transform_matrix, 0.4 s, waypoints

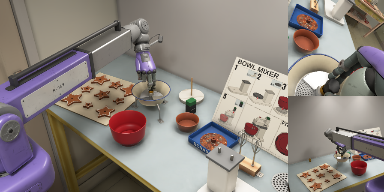R 676 39 990, 0 0 -100, -54 -84 0, 21, tips 15 28 122, 24 64 123, 6 64 123, -7 28 65, -17 30 57. Base. Camera -107 -759 1683, 57 61 -56, 71 -71 -5
matrix: 0.841 -0.541 0.003 0.676 -0.541 -0.841 0.002 0.039 0.001 -0.004 -1.000 0.990; gripper: 0.021; thumb: 0.015 0.028 0.122; index: 0.024 0.064 0.123; middle: 0.006 0.064 0.123; ring: -0.007 0.028 0.065; little: -0.017 0.030 0.057
base: 0.000 0.000 0.000

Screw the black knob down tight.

matrix: 0.959 -0.283 0.000 0.676 -0.283 -0.959 0.001 0.039 0.000 -0.001 -1.000 0.990; gripper: 0.030; thumb: 0.015 0.023 0.122; index: 0.024 0.070 0.123; middle: 0.006 0.070 0.123; ring: -0.008 0.028 0.066
